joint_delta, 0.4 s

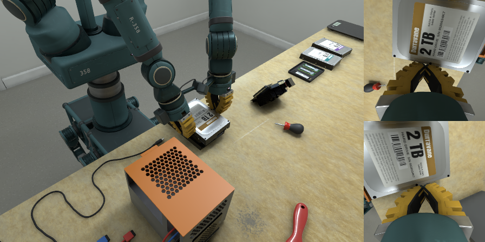R joints -20 54 -11 108 -63 3 -14, 574 -19 52, 33 21 -92, 94 -8 33, 0. L joints -6 49 -2 103 -41 27 -50, 574 116 65, 13 -2 -99, -99 0 -13, 0. Torso joints 116. Camera 921 -367 557, -52 50 -69, 67 74 3

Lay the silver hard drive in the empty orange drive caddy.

R484501493506505484509500 L489502502507502493511500
